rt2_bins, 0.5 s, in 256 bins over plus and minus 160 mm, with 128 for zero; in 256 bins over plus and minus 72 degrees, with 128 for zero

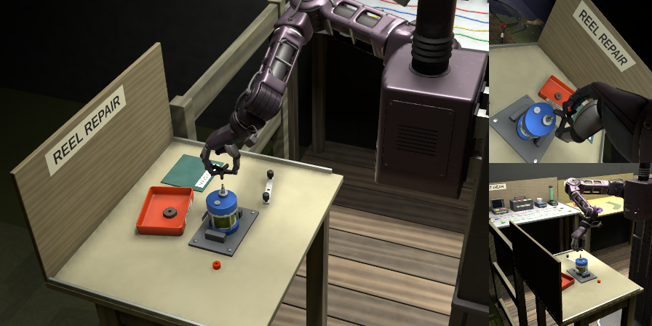R 477 -23 161, 0 0 -100, 99 14 0, 40, tips 13 12 105, 20 64 105, 5 65 105, -9 36 47, -18 35 43. Base. Camera -99 1067 1075, 35 -73 -59, -92 -39 -6

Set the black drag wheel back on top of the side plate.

0 125 133 115 128 128 128 176 128 128 128 128 128 128 128 128 128 128 128 128 128 128 128 128 128 128
